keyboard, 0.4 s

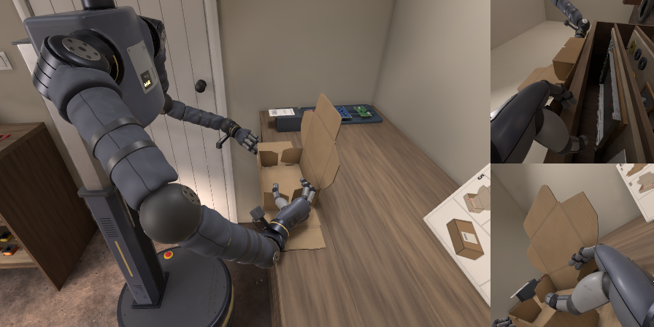R 106 507 626, -3 6 100, 95 -30 5, 62, tips 36 11 124, 24 88 126, 7 88 125, -10 41 65, -21 40 59. L 24 610 1016, 79 52 -33, 3 51 86, 57, tips 15 -11 125, 24 -83 125, 6 -83 125, -10 -40 66, -21 -39 60. Base. Camera 1439, -3 55 83, 100 5 0

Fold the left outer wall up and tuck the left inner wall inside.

R> z4 L> d6 r44 s3 k5 e1 j11
